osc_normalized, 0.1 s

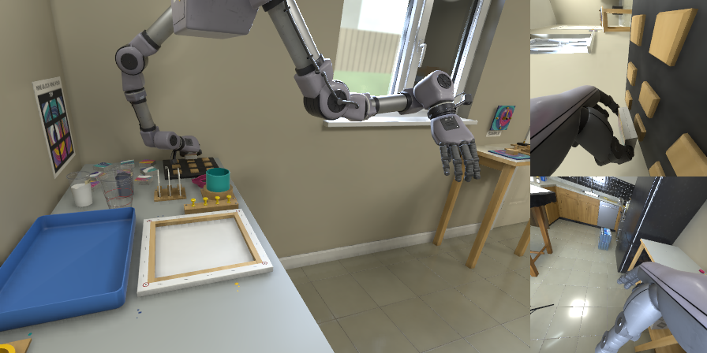R 557 -412 251, 28 -10 -95, -47 -88 -5, 96, tips 15 -12 123, 26 105 124, 5 106 125, -16 106 122, -40 102 103. L 4 475 53, 5 82 -57, -99 -1 -11, 33, tips 15 -14 124, 23 -79 126, 5 -45 63, -12 -43 55, -28 -40 51. Base. Camera -204 -852 474, 39 84 -37, 92 -39 6

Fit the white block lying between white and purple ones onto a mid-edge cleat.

[0.000, 0.000, 0.000, 0.000, 0.000, 0.000, -1.00, 0.000, 0.000, 0.000, 0.000, 0.000, 0.000, 0.000, 0.000, 0.000, 0.000, 0.000, 0.000, 0.000, 0.000, 0.000, -0.002, -0.003, -0.019, 0.008, 0.000, 0.013, 0.63, 0.000, 0.000, 0.000, 0.000, 0.000, 0.000, 0.000, 0.000, 0.000, 0.000, 0.000, 0.000, 0.000, 0.000, 0.000, 0.000, 0.000, 0.000]
